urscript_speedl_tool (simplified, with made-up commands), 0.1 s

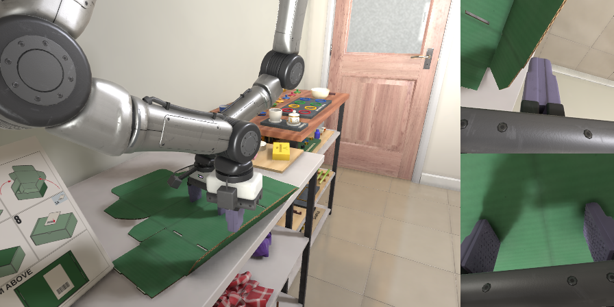R -63 442 748, 0 100 0, -76 0 64, 94. L 5 359 532, 1 100 1, 93 -1 -37, 0. Base. Camera 457, 0 37 93, 100 1 0

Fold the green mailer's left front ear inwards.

right: speedl(in_tool([0.000, 0.000, 0.000, 0.00, 0.00, 0.00]), a=5)
right: rq_move(0)
left: speedl(in_tool([-0.156, 0.004, 0.089, 0.01, -0.05, -0.74]), a=5)
left: rq_move(254)
set_base([0.000, 0.000, 0.00])
